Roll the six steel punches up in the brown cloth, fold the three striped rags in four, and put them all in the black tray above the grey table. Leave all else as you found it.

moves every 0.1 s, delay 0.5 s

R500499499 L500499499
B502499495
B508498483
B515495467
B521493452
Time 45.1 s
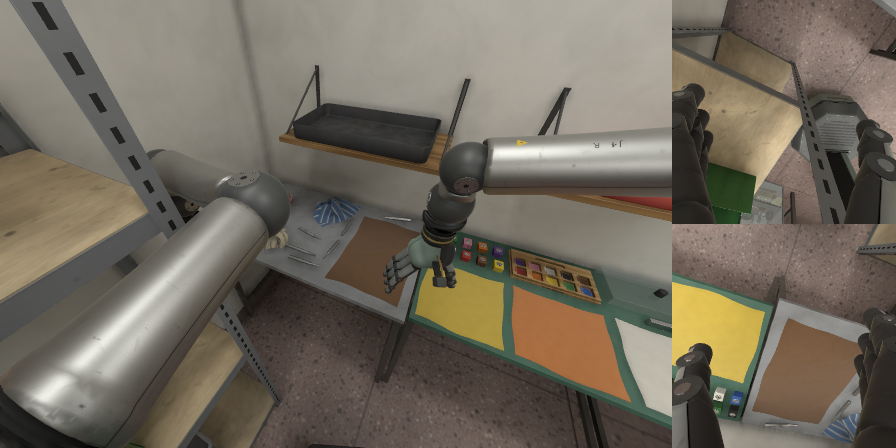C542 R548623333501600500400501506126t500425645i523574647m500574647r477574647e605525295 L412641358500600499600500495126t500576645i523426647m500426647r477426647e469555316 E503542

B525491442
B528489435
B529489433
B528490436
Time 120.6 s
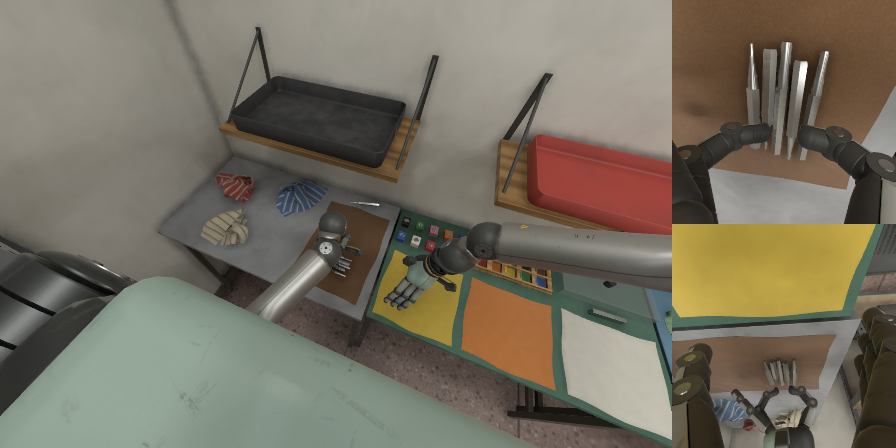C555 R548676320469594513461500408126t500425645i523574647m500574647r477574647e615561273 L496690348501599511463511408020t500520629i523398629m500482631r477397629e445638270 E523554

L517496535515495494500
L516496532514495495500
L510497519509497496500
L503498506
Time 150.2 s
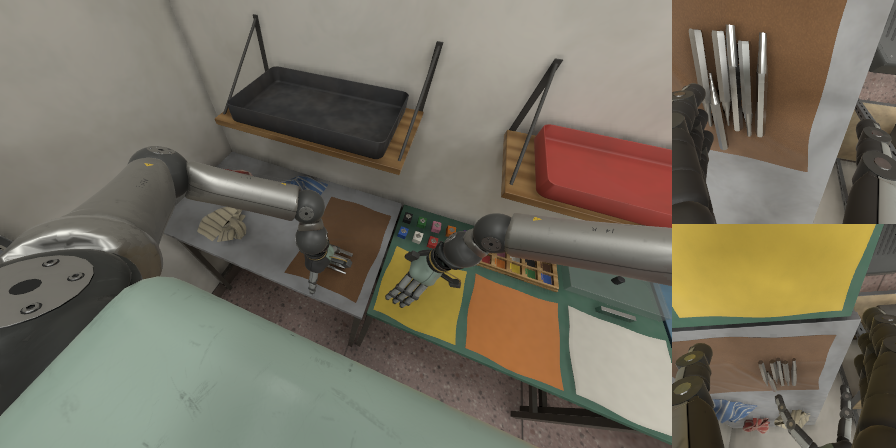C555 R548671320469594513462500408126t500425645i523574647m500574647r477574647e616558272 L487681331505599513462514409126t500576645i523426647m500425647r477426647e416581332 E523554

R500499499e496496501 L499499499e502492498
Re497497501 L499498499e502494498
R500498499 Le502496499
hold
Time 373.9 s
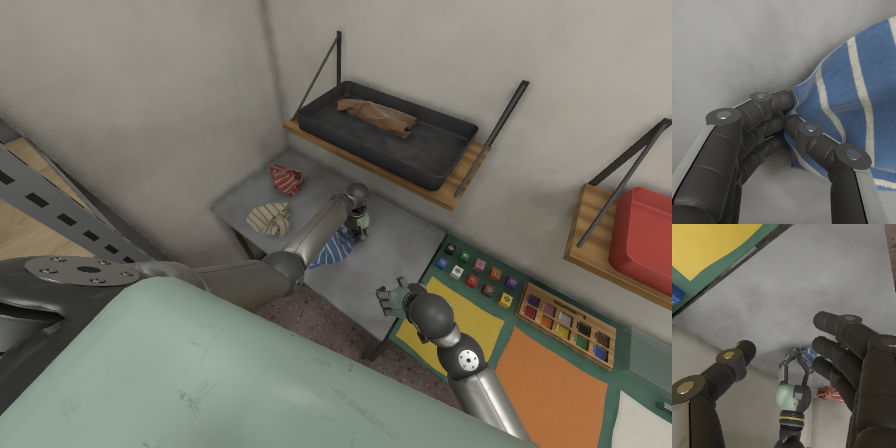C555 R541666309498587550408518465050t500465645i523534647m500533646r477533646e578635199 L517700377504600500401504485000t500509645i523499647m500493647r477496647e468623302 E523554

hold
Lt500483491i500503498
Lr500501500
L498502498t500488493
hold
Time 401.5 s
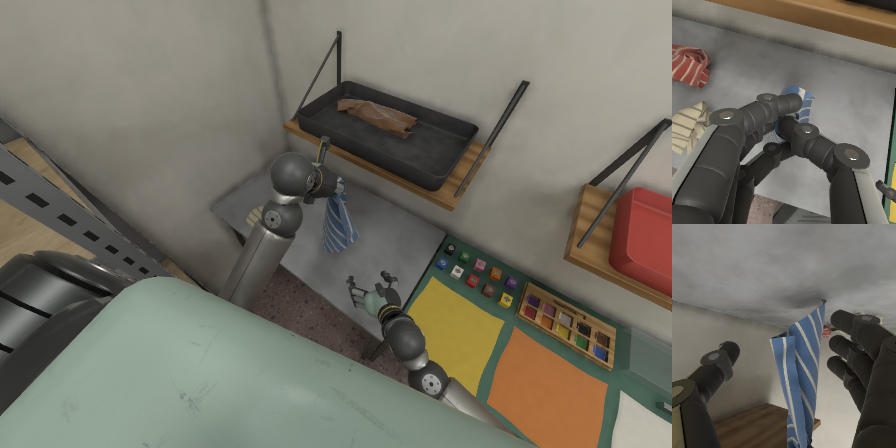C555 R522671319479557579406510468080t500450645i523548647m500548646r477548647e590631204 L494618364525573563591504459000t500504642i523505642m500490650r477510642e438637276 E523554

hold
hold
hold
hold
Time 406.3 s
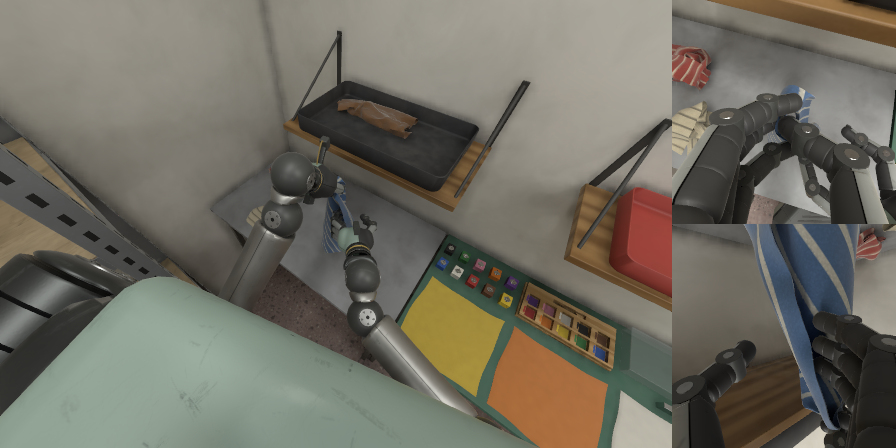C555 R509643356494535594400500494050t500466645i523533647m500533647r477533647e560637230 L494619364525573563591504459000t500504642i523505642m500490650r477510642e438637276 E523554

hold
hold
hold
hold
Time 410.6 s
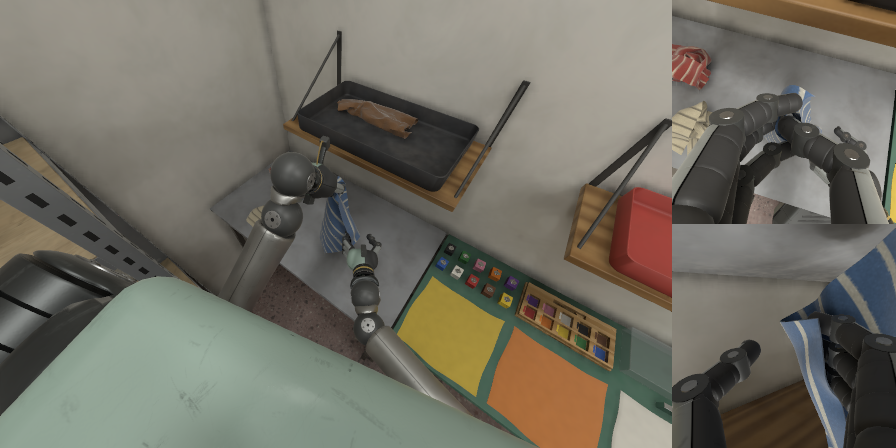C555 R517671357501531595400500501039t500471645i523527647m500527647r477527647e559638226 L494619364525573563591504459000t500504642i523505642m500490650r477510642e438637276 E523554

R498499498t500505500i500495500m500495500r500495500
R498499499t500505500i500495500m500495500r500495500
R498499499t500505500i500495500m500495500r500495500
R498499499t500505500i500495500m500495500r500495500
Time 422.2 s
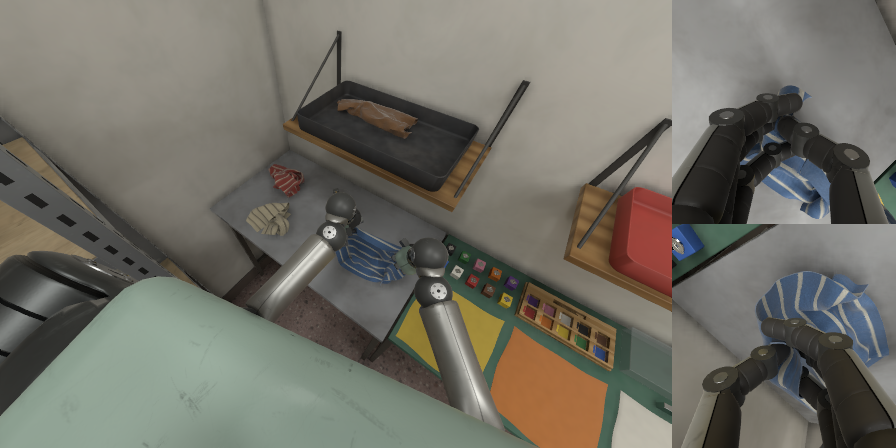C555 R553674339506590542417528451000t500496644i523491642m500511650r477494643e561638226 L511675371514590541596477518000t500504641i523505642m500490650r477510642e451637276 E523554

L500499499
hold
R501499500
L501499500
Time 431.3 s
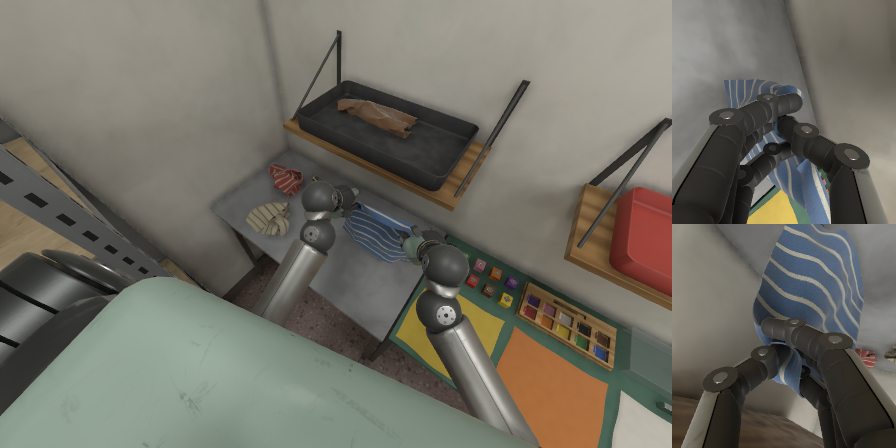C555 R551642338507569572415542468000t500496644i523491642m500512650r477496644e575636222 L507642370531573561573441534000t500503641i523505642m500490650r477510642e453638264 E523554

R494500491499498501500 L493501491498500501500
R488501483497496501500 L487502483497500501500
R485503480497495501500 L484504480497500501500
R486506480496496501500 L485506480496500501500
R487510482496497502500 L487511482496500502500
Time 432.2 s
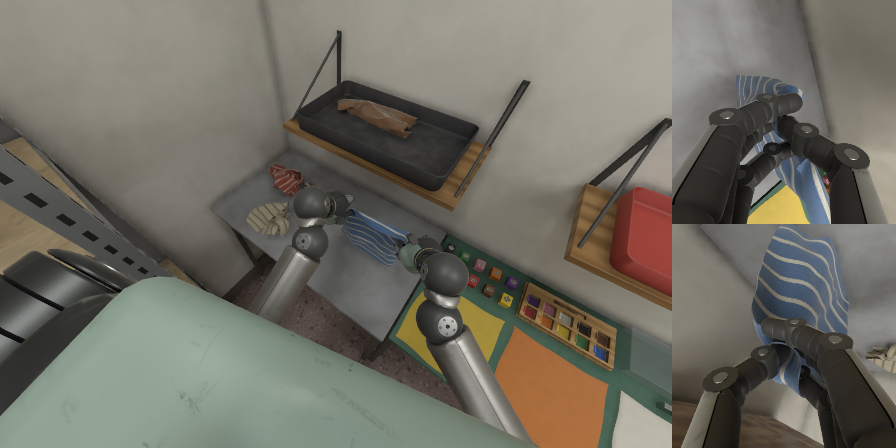C555 R545644331502573568416538461000t500496644i523491642m500512650r477496644e575637217 L502644362530577557574443537000t500503641i523505642m500490650r477510642e447639259 E523554

R489516485495500502500 L489517486496500502500
R490517486495500502500 L489518486496499502500
R490517486495499502500 L490517486497499503500
R490517486495499501500 L490517486497500503500
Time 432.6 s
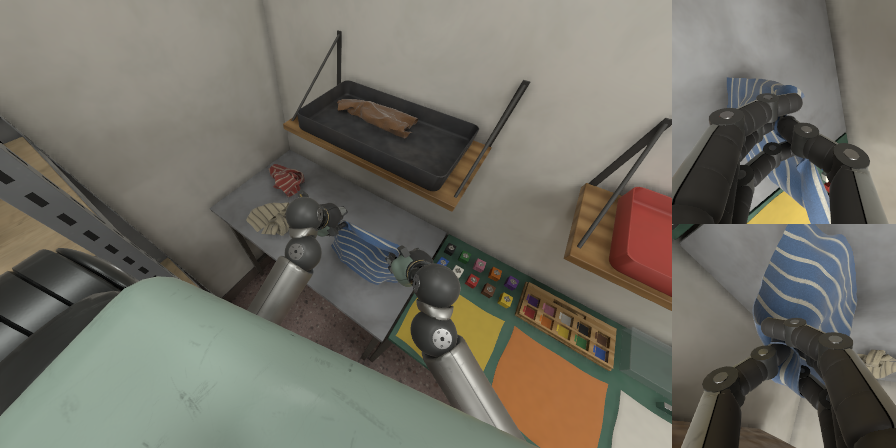C555 R541651325499578563416534457000t500496644i523491642m500512650r477495644e573637213 L497651356527581552576449540000t500503641i523505642m500490650r477510642e443639253 E523554

R489517486495500501500 L490517487496500503500
R490517486495500501500 L491518487496500503500
R490517486495500500500 L490518487496500503500
R490517487495500500500 L490518486496500502500
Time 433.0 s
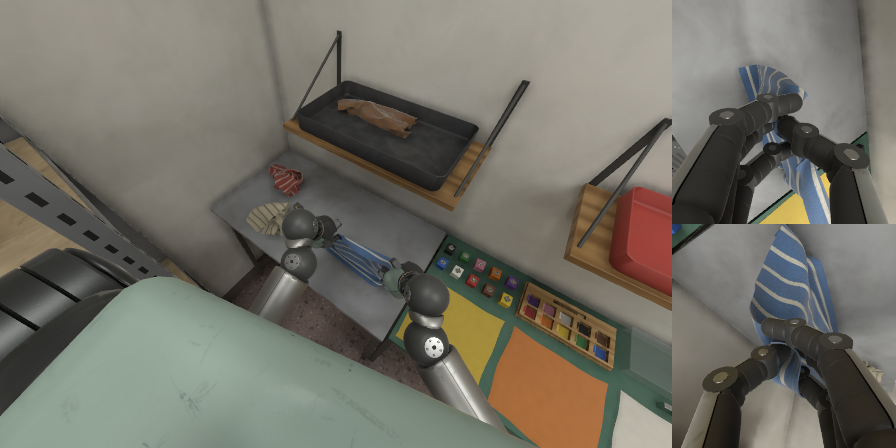C555 R536659319496582556416528454000t500497644i523491642m500512650r477495644e570637209 L492659350524585548577454543000t500503641i523505642m500490650r477510642e441638248 E523554

R491517487494500500500 L491517486496500503500
R489517486494500501500 L490518486495499503500
R490518487495499500500e488501495 L489518487495499503500
R490517487495499500500 L490518487496500503500
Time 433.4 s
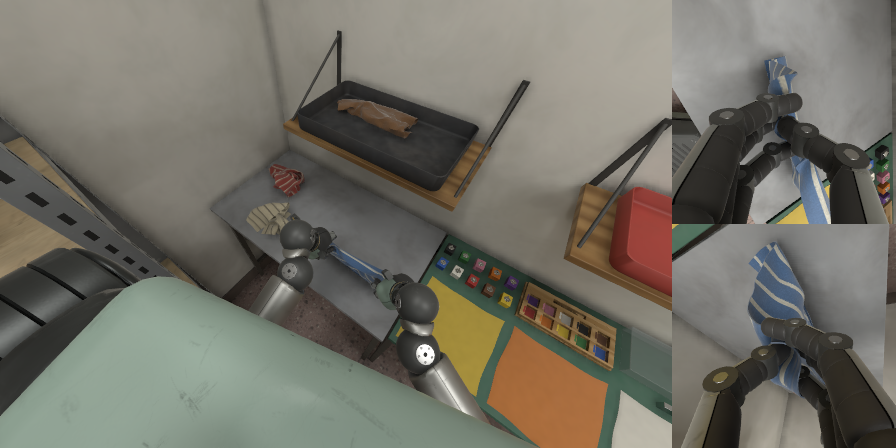C555 R532667313496587550416524451000t500497644i523491642m500512650r477495643e572637207 L488668344520588542579460546000t500503641i523505642m500490650r477510642e439638243 E523554

R491516487495500500500 L491516488497500503500
R494510491 L495509492498500502500
R498503496499500501500 L498503497
hold
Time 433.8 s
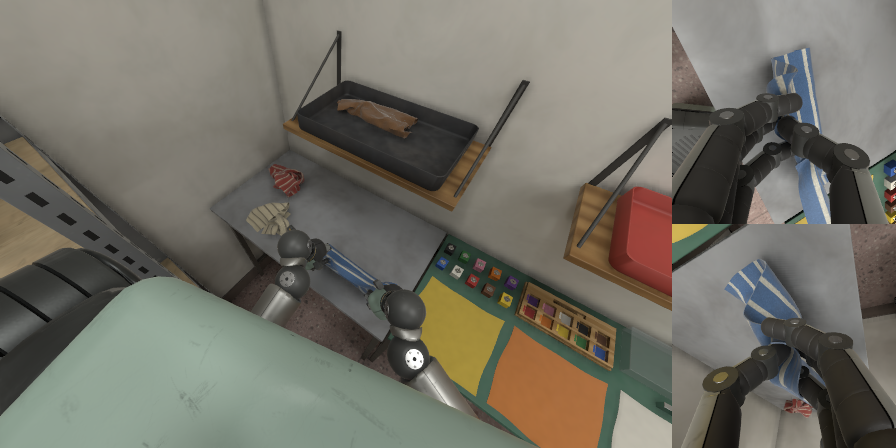C555 R528675307495590542416519449000t500497644i523491642m500512650r477494643e569638206 L484676338516592536580466549000t500503641i523505642m500490650r477510642e438637238 E523554

R500499500500500500500
hold
R500499499
hold
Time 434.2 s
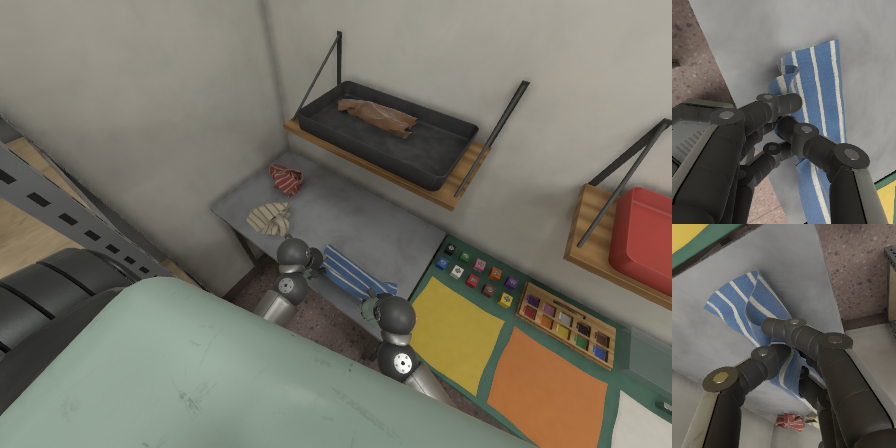C555 R525680304495592538416517448000t500497644i523491642m500512650r477494643e567638205 L481681335514593533582470550000t500503641i523505642m500490650r477510642e437636237 E523554

hold
hold
L500499499
hold
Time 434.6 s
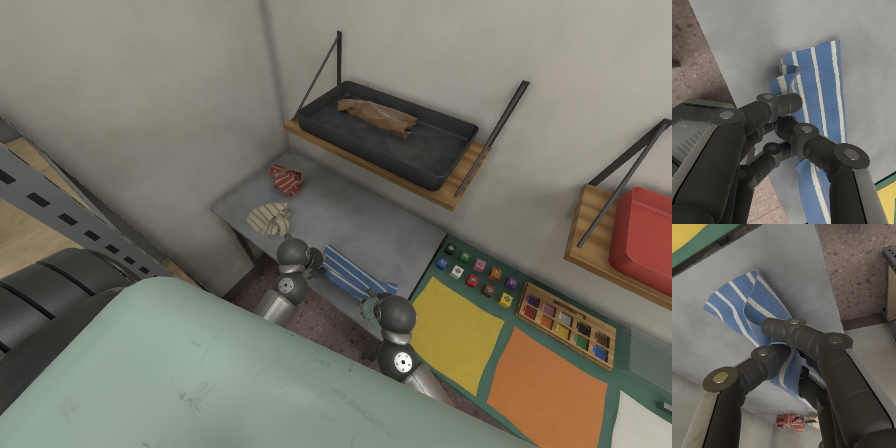C555 R525680304495592538416516448000t500497644i523491642m500512650r477494643e567638205 L481681335514593533581470550000t500503641i523505642m500490650r477510642e437636236 E523554

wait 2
R506488506503500500500 L505488507502500498500
R511476514507500500500 L511476514505500496500
R514472517508501499500 L514472517506500496500
R514473517508501499500 L513472517506500496500
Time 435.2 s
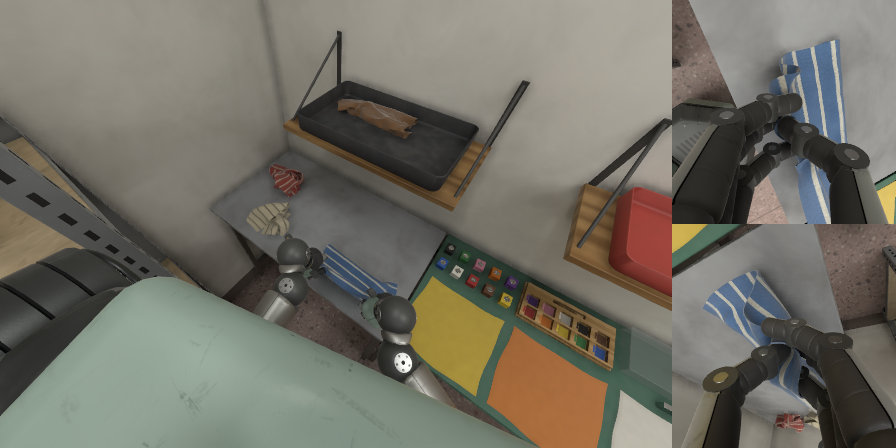C555 R525680304495592538416517448000t500497644i523491642m500512650r477494643e567638205 L482681335514593533581470550000t500503641i523505642m500490650r477510642e437636237 E523554

R514473517508500500500 L513473517506501496500
R513473516508500500500 L513472517507501495500
R513473516508501499500 L513472516507500496500
R515473517508501499500 L513473516506500496500
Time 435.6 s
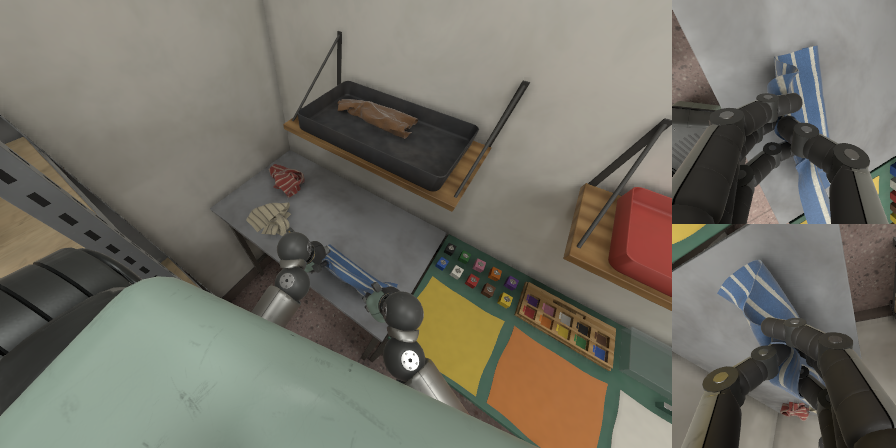C555 R529672309496589545416521450000t500497644i523491642m500512650r477494643e571637207 L486673340518591539580464548000t500503641i523505642m500490650r477510642e438637241 E523554

R514473518508501498500 L513474518506500496500
R513474517509501498500 L514473518507500496500
R515473517509501498500 L514473518507500497500
R513474516508501498500e502499511 L513473517507500496500
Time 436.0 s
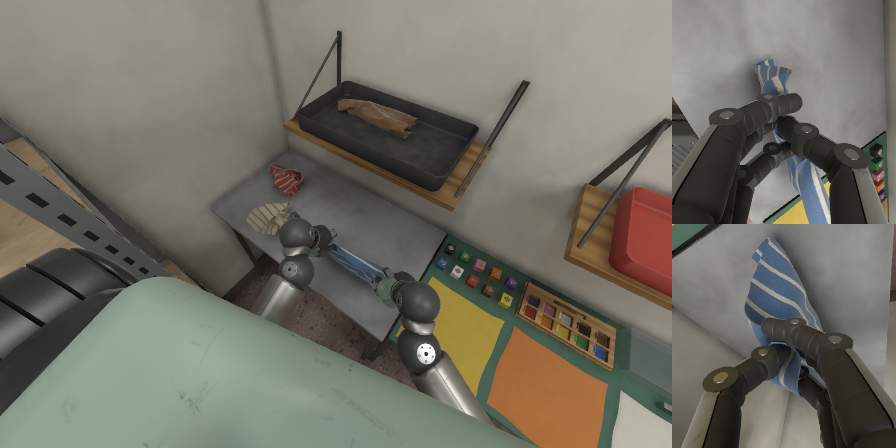C555 R535660317496583555416527453000t500497644i523491642m500512650r477494643e573637210 L492661348523585547578455543000t500503641i523505642m500490650r477510642e441638247 E523554

R514473518508501497500 L513473517507500496500e508500514
R514474517508501497500 L514474517507500496500
R514473517508501497500 L513474518507500497500
R513475516508501498500 L513475517506500497500
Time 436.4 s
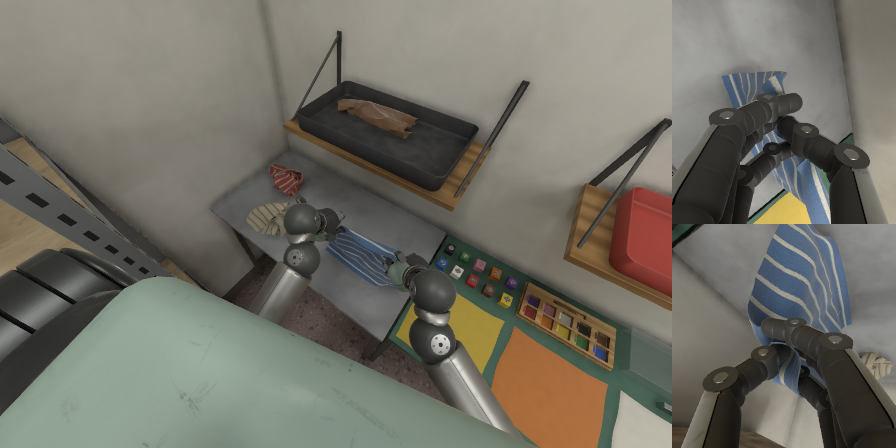C555 R541649325499576565416535458000t500497644i523491642m500512650r477495644e575636213 L498649357528579555575447538000t500503641i523505642m500490650r477510642e443639254 E523554

R508485509 L507484510504500498500
R502494502502500500500
hold
hold
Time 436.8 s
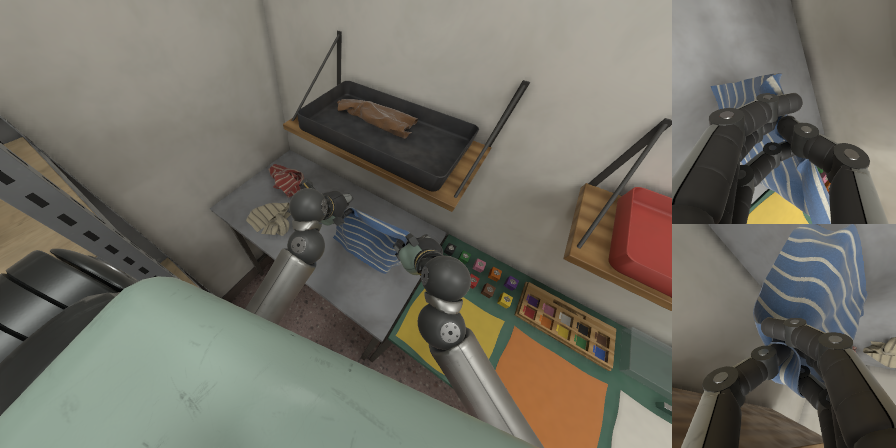C555 R547637334503568574417543464000t500497644i523491642m500512650r477495644e578635219 L504637365532571563572439532000t500503641i523505642m500490650r477510642e447639262 E523554

hold
hold
hold
L500499499
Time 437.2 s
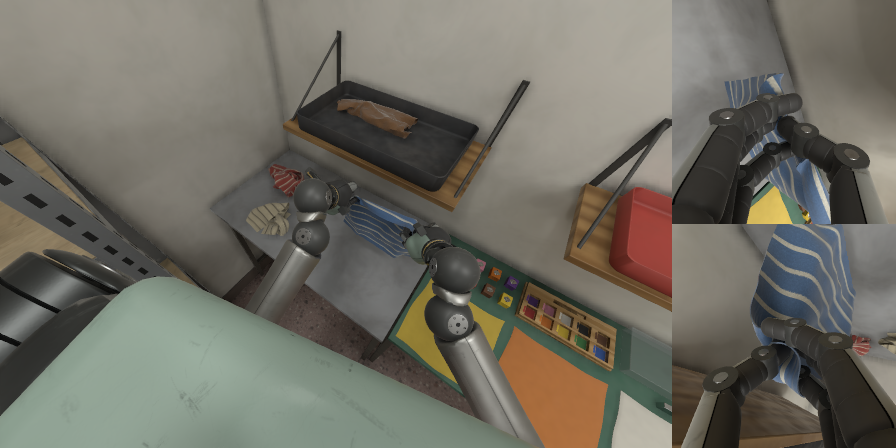C555 R550633337504564576418545466000t500497643i523491642m500512650r477496644e576636219 L506633368533568565571436530000t500503641i523505642m500490650r477510642e448639264 E523554

hold
hold
hold
hold
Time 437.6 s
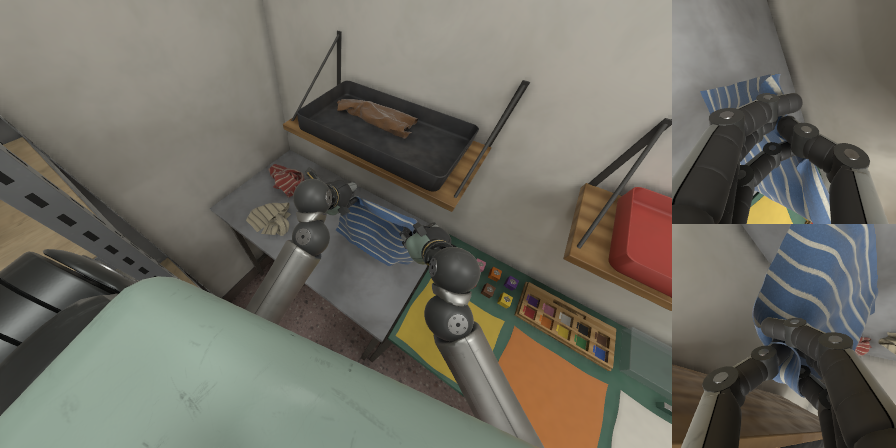C555 R550633337504564576418545466000t500497643i523491642m500512650r477496644e576636219 L506633368533568565571437530000t500503641i523505642m500490650r477510642e448639264 E523554

hold
hold
hold
hold
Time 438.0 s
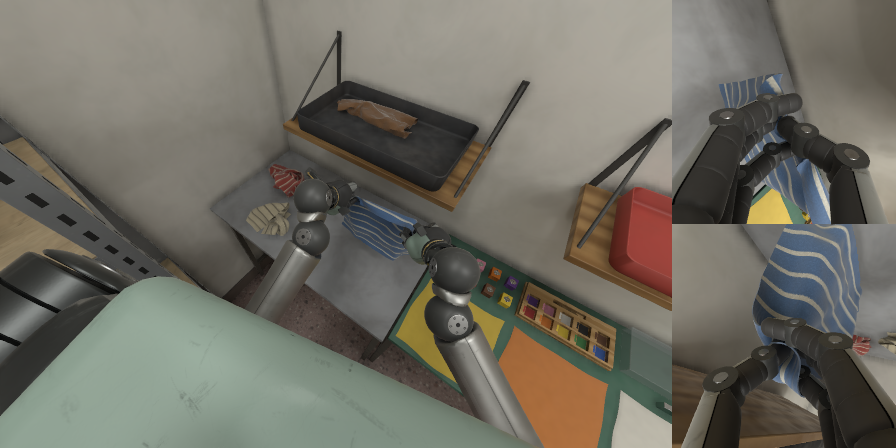C555 R550633337504564576418545466000t500497643i523491642m500512650r477496644e576636219 L506633368533568565571437530000t500503641i523505642m500490650r477510642e448639264 E523554

hold
hold
hold
hold
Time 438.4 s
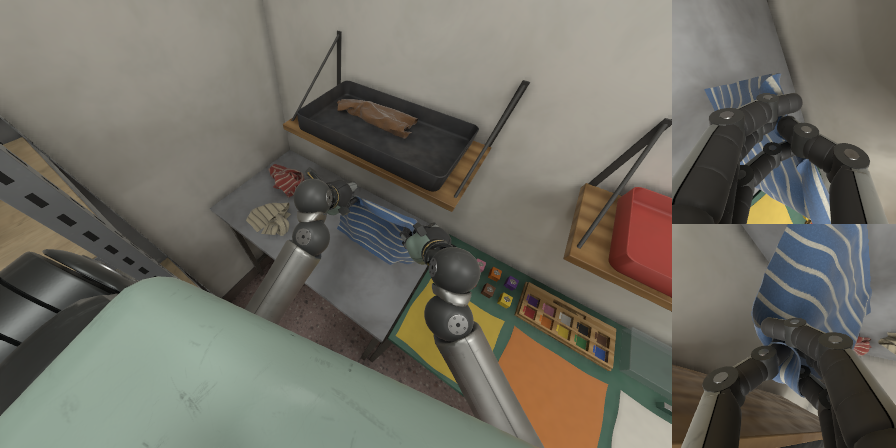C555 R550633337504564576418545466000t500497643i523491642m500512650r477496644e576636219 L506633368533568565571437530000t500503641i523505642m500490650r477510642e448639264 E523554

hold
hold
hold
hold
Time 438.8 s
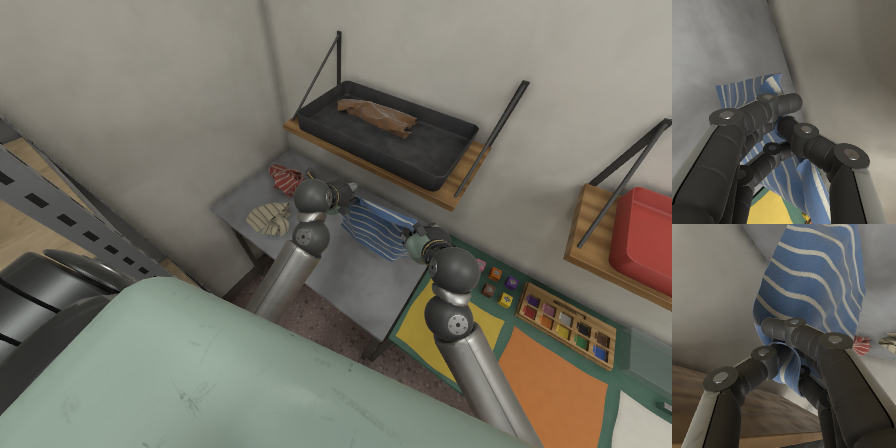C555 R550633337504564576418545466000t500497643i523491642m500512650r477496644e576636219 L506633368533568565571437530000t500503641i523505642m500490650r477510642e448639264 E523554

hold
hold
hold
hold
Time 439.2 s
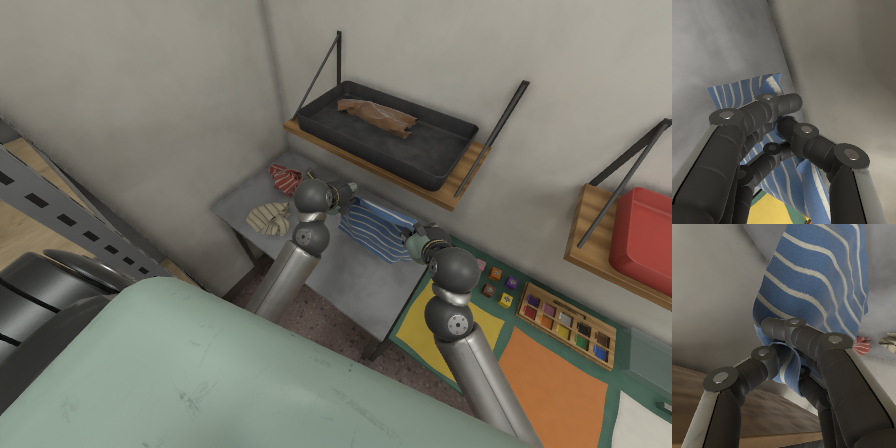C555 R550633337504564576418545466000t500497643i523491642m500512650r477496644e576636219 L506633368533568565571436530000t500503641i523505642m500490650r477510642e448639264 E523554

hold
hold
hold
hold
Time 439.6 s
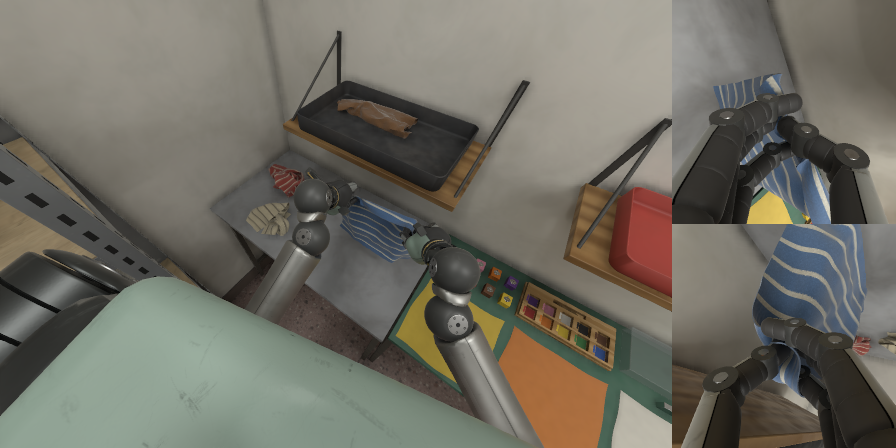C555 R550633337504564576418545466000t500497643i523491642m500512650r477496644e576636219 L506633368533568565571437530000t500503641i523505642m500490650r477510642e448639264 E523554

hold
hold
hold
hold
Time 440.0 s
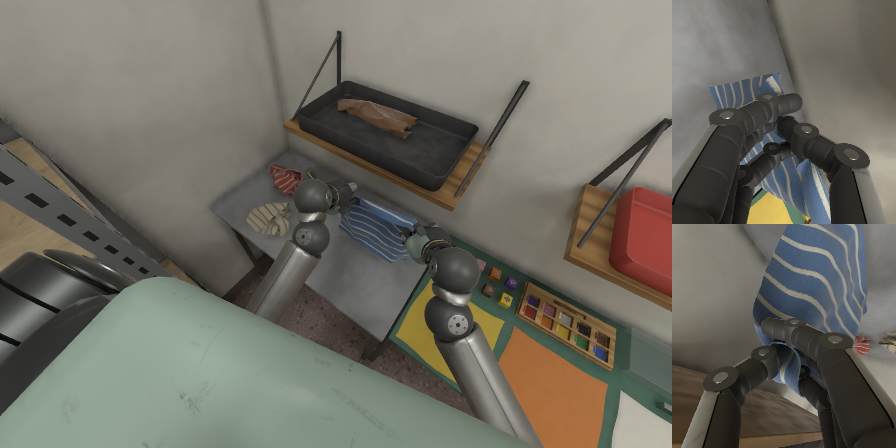C555 R550633337504564576418545466000t500497643i523491642m500512650r477496644e576636219 L506633368533568565571437530000t500503641i523505642m500490650r477510642e448639264 E523554

hold
hold
hold
hold
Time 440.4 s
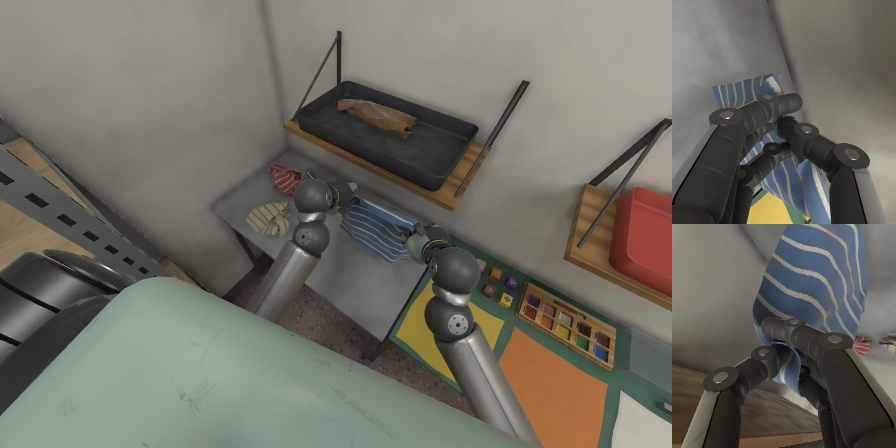C555 R550633337504564576418545466000t500497643i523491642m500512650r477496644e576636219 L506633368533568565571437530000t500503641i523505642m500490650r477510642e448639264 E523554

hold
hold
hold
hold
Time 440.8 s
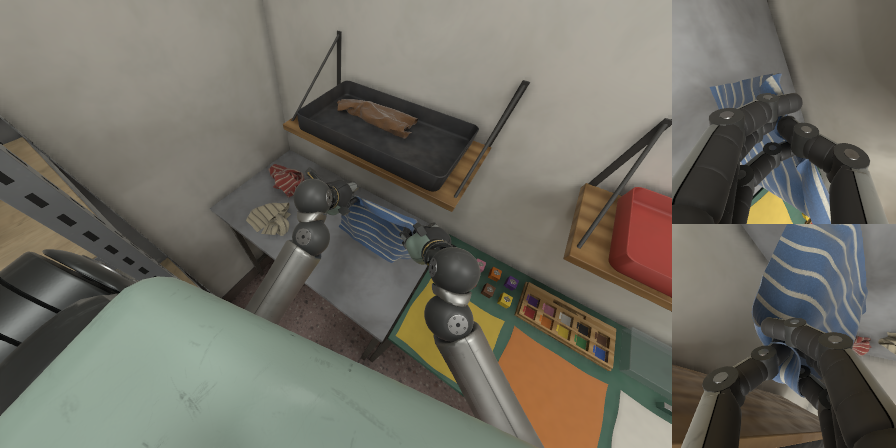C555 R550633337504564576418545466000t500497643i523491642m500512650r477496644e576636219 L506633368533568565571437530000t500503641i523505642m500490650r477510642e448639264 E523554

hold
hold
hold
hold
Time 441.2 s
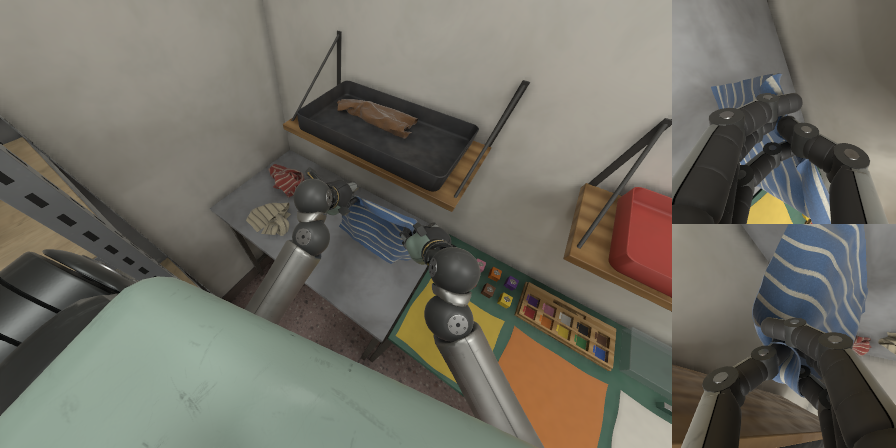C555 R550633337504564576418545466000t500497643i523491642m500512650r477496644e576636219 L506633368533568565571437530000t500503641i523505642m500490650r477510642e448639264 E523554

hold
hold
hold
hold
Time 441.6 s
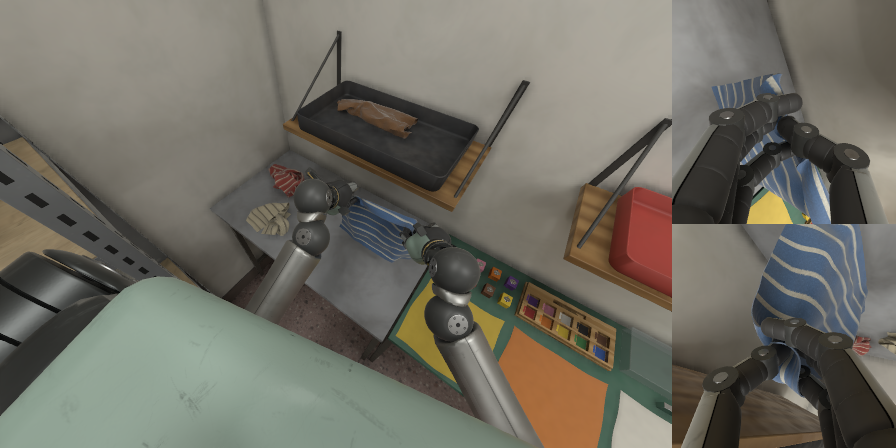C555 R550633337504564576418545466000t500497643i523491642m500512650r477496644e576636219 L506633368533568565571437530000t500503641i523505642m500490650r477510642e448639264 E523554

hold
hold
hold
hold
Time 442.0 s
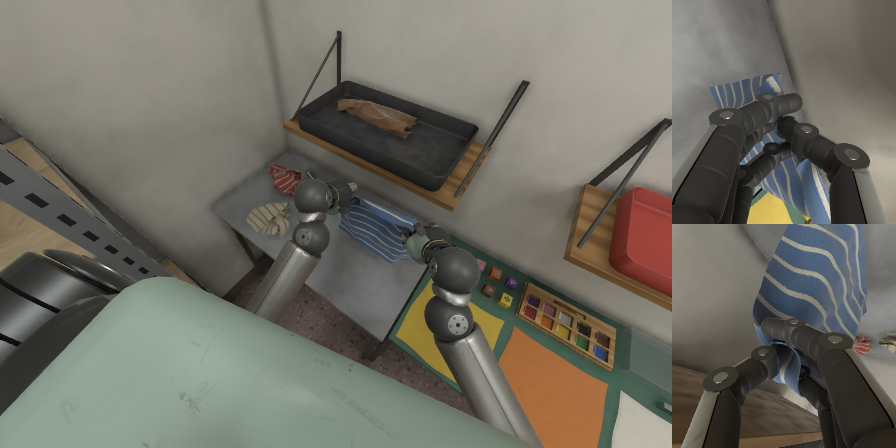C555 R550633337504564576418545466000t500497643i523491642m500512650r477496644e576636219 L506633368533568565571437530000t500503641i523505642m500490650r477510642e448639264 E523554

hold
hold
R492500488496500502500 L491501489496500500500
R484501478492499504500 L484502479493501501500
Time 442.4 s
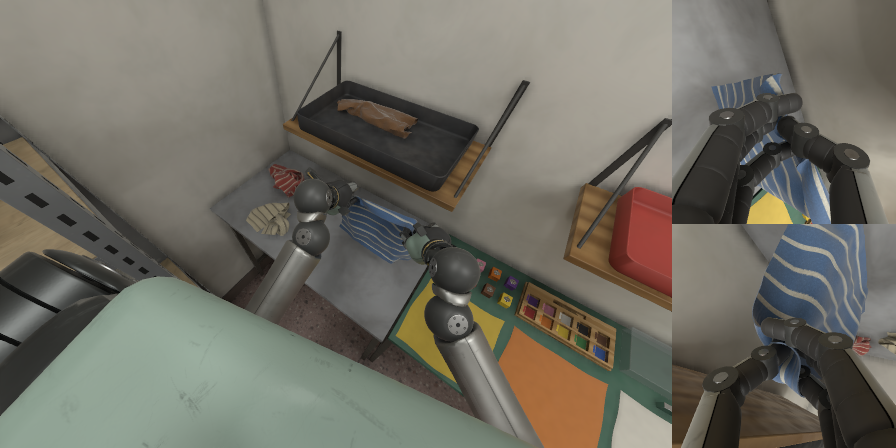C555 R550633337504564576418545466000t500497643i523491642m500512650r477496644e576636219 L506633368533568565571437530000t500503641i523505642m500490650r477510642e448639264 E523554

R481502474490498504500 L481502475492501501500
R480502474490498505500e506497507 L480503475491501501500
R480501475490498505500e500500505 L481503475491501501500
R480503475489498505500e496501503 L481503476491501502500e495500491
R481503475489498505500 L481503476491501502500e496500491
R481504476490498505500 L482505476491501502500e496500492
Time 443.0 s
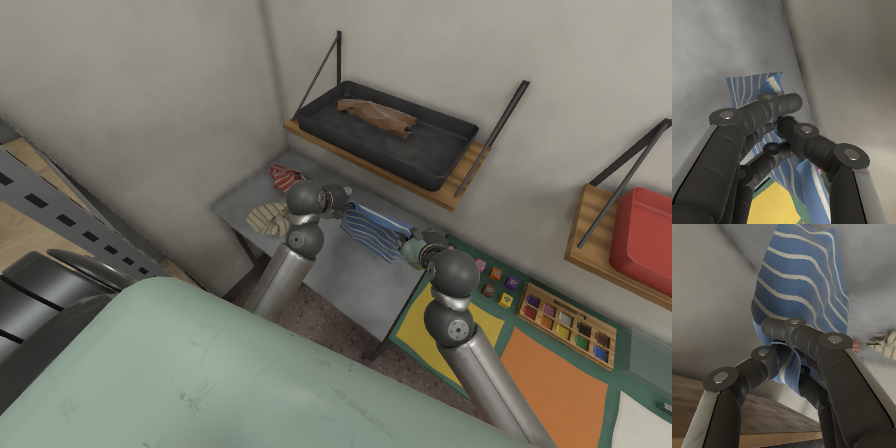C555 R544634329500572570416538460000t500497643i523491642m500512650r477496644e582634222 L500635360533574559572440535000t500503641i523505642m500490650r477510642e446639261 E523554

R486510481491499503500 L487511482492501502500e496500494
R492518488492499501500 L492518489493501503500
R499524498494500498500 L500524499495500503500
R505526508497501496500 L506526508498500504500
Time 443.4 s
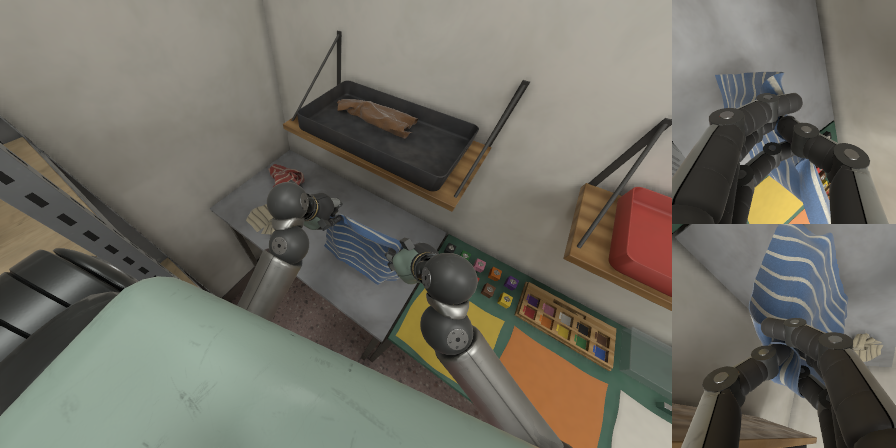C555 R536636318493582557415525453000t500497643i523491642m500512650r477495644e582634224 L492636350533582548574446541000t500503641i523505642m500490650r477510642e443639256 E523554

R510525513499501495500 L511525514500499504500
R512523515500501495500 L512523516501499503500
R512522516501502494500 L513521516502499502500
R513521516501502494500 L514521516502499502500
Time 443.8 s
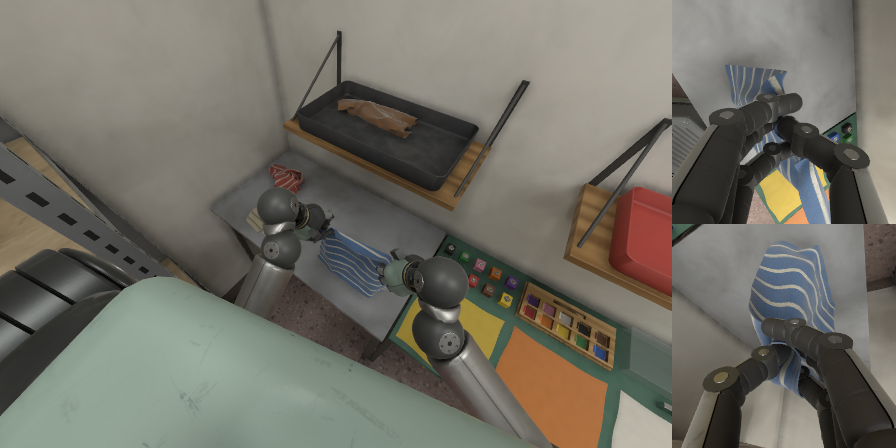C555 R532643313491588547416518450000t500497643i523491642m500512650r477495643e579635222 L489644345530587539576454546000t500503641i523505642m500490650r477510642e443639253 E523554

R514521516501501494500 L514520517502499503500
R513521516501501493500 L514520517
R513519518500502492500 L513519518501499502500
R514518519499503491500 L514519518501499503500
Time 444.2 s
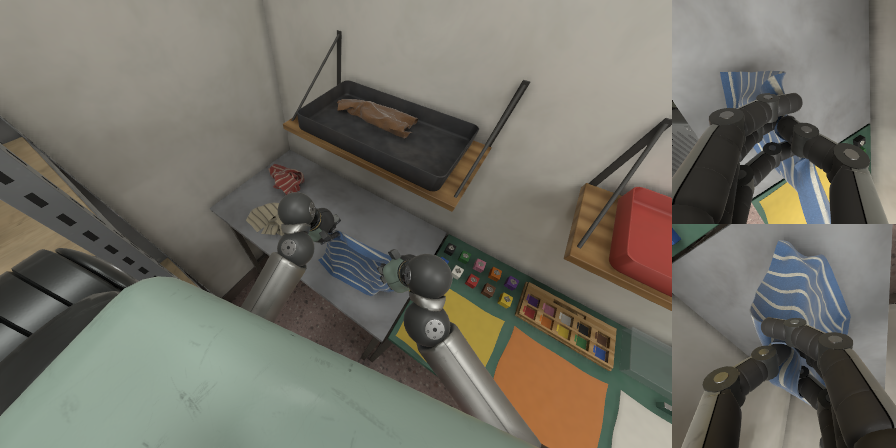C555 R537654320499588547416525451000t500497643i523491642m500512650r477494643e577635222 L494655352525588540578457546000t500503641i523505642m500490650r477510642e444639256 E523554

R513519519499503491500 L514519519502499504500
R513518518499502491500 L515518518502499503500
R513517518499502490500 L515517518501499503500
R512516517499502491500 L514516516501500503500
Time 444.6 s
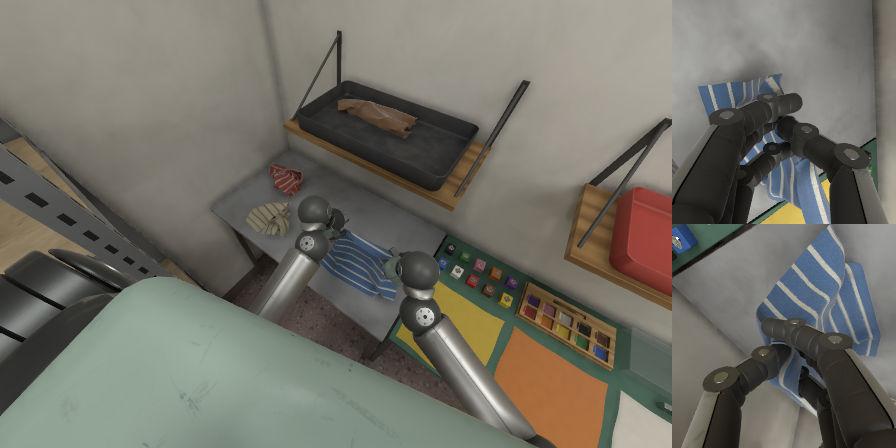C555 R543664329510588547418534453000t500497643i523491642m500512650r477494643e578634227 L500664360521589541579459547000t500503641i523505642m500489650r477510642e448639262 E523554

R508510510499501495500 L508510510501500502500
R502502502 L502502502
hold
R499498498501500500500 L499498498
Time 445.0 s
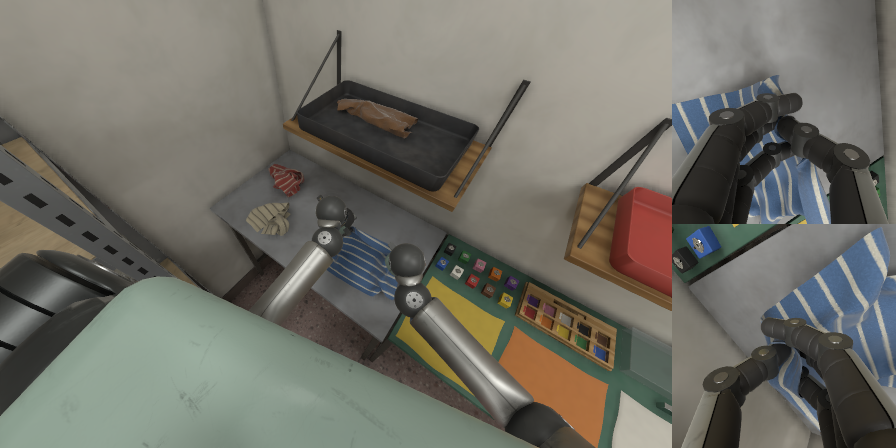C555 R550672337524586545422545456000t500497643i523491642m500512650r477494643e582630237 L507673369516589543580463547000t500503641i523505642m500489650r477510642e451638270 E523554

hold
hold
hold
hold
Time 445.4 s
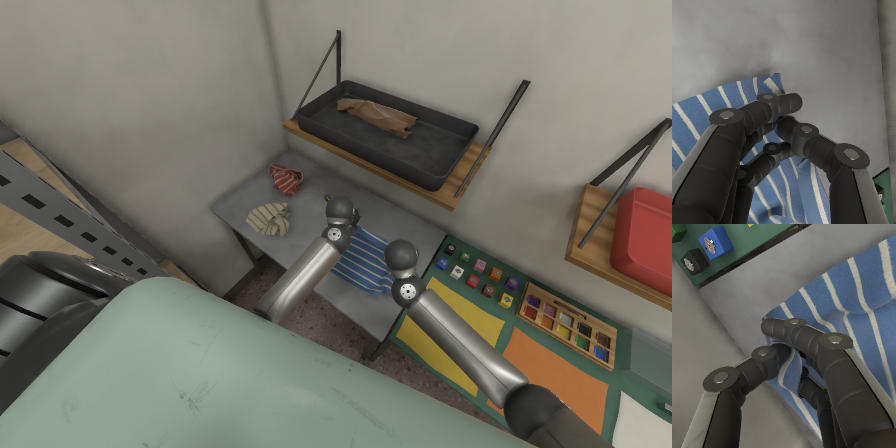C555 R552675340529585544424548456000t500497643i523491642m500512650r477494643e582629240 L509676371514589544581464547000t500503641i523505642m500489650r477510642e453637273 E523554

R499499498
L500499498
R499499499
hold
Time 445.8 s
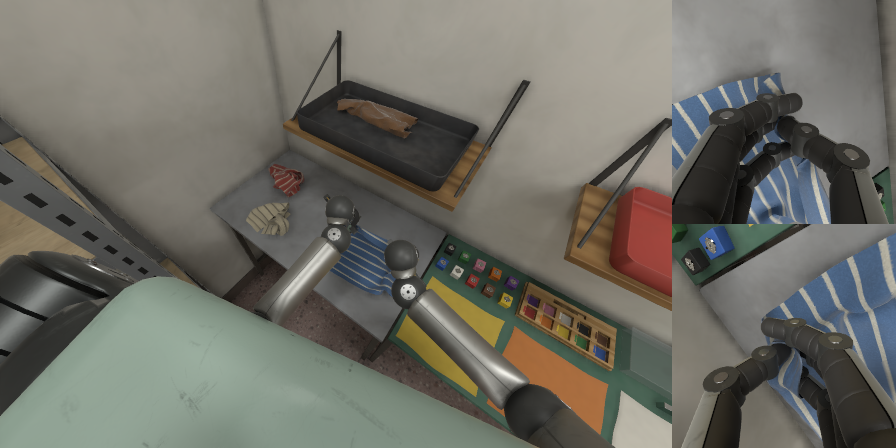C555 R552675340529585544424548456000t500497643i523491642m500512650r477494643e582629240 L509676371514589544581464547000t500503641i523505642m500489650r477510642e453637273 E523554

hold
hold
hold
R496507494500500501500e492504495 L495506492
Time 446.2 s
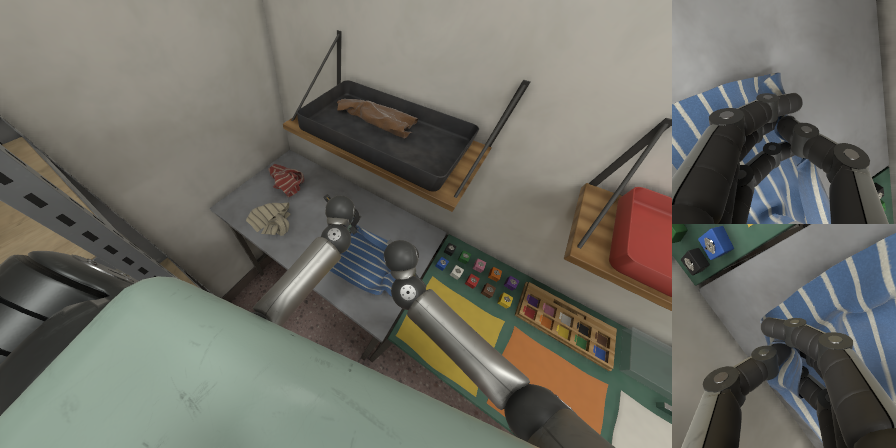C555 R552675340529585544424548456000t500497643i523491642m500512650r477494643e582629241 L509676371514589544581464547000t500503641i523505642m500489650r477510642e453637273 E523554

R493513489500499502500 L489513485
R491513486500499503500 L486514480
R491511485500499504500 L485511479500500501500
R490510485500499504500 L486510480499500501500
R489511484500500504500 L485511480e489502482
R489510484499500504500 L485510480498500501500e489501482
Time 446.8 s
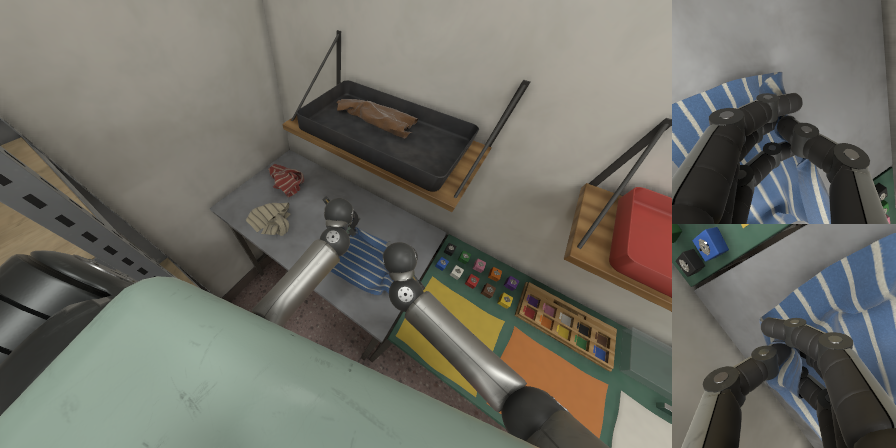C555 R550678338527586544423547456000t500497643i523491642m500512650r477493643e580631238 L507679368514589544581464547000t500503641i523505642m500489650r477510642e452638268 E523554

R488510483498499503500 L485510481497500501500e491500484
R487511483498499503500 L486511481
R488511482499500503500 L486512480498500501500
R488511482499500503500 L486512480498500502500
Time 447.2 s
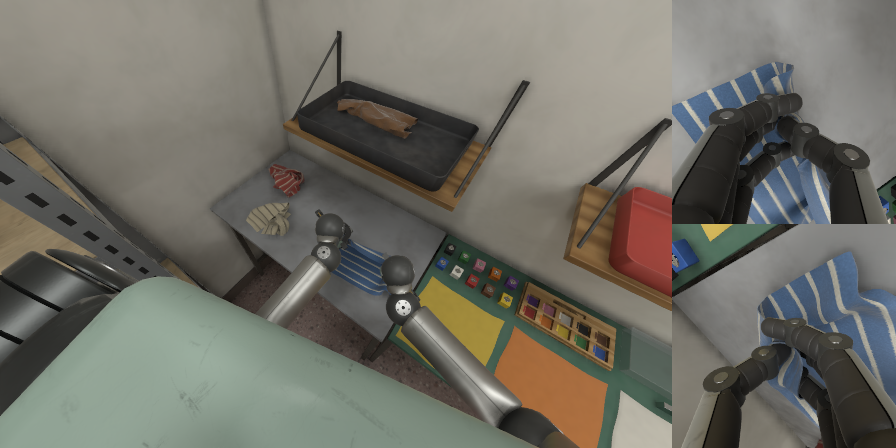C555 R545683332521587544421542455000t500497643i523491642m500512650r477493643e577634231 L500684360513589543581465547000t500503641i523505642m500489650r477510642e447639259 E523554

R488512483499500503500 L487511482
R492507489 L492507489499499501500
L497502496
L499500500500500501500
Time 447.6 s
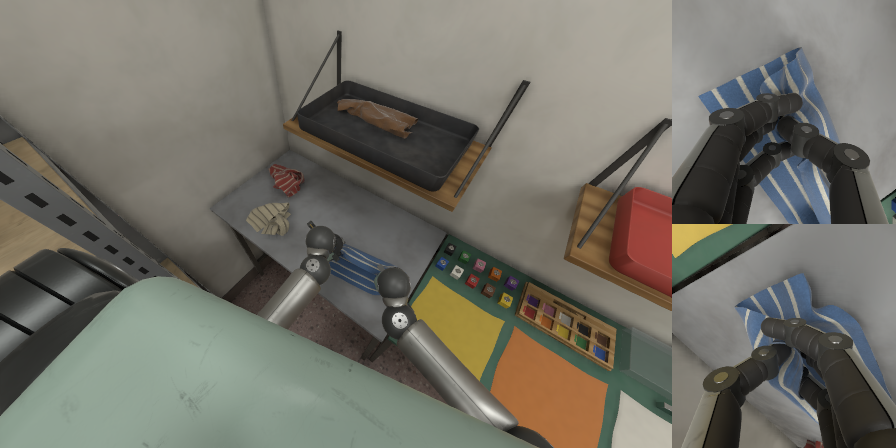C555 R540688325517589542420537453000t500497643i523491642m500512650r477494643e575636225 L494689351512591539582468548000t500503641i523505642m500490650r477510642e444639251 E523554

hold
L500499499
hold
hold
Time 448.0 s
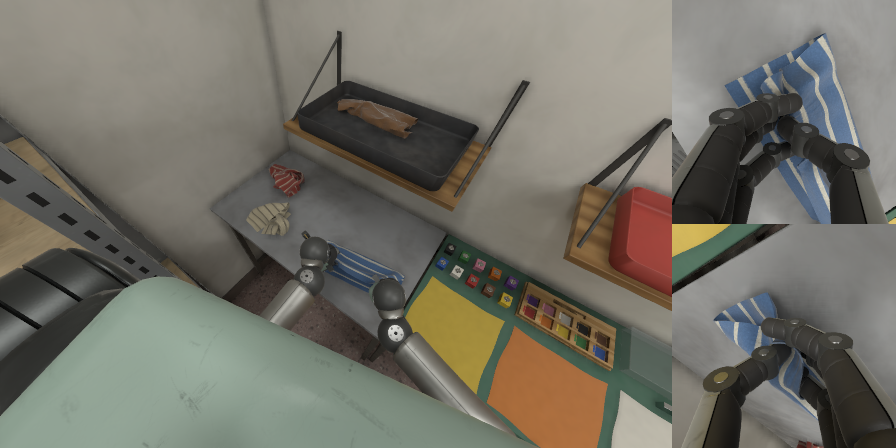C555 R537692320514590541419535453000t500497643i523491642m500512650r477494643e574636221 L491692347511592538582470549000t500503641i523505642m500490650r477510642e442638248 E523554

R500501499503499500500 L499501498504500499500
R501503498507499500500e502500490 L498503498508500499500
R501503497509500499500 L498504497509500499500
R500503497509500499500 L498504497509499499500e491498489
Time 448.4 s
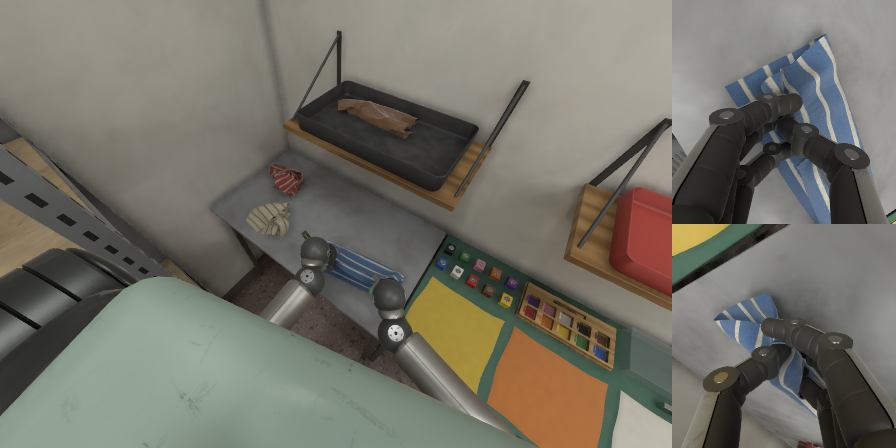C555 R537692320514590541419534453000t500497643i523491642m500512650r477494643e573636221 L491692347510592538582471549000t500503641i523505642m500490650r477510642e441638248 E523554

R501503498508499499500 L498504497509499500500
R501504498508499500500 L498504497509500500500
R501503498509500500500 L498504498509500499500
R500503497508500499500 L497504497509499499500
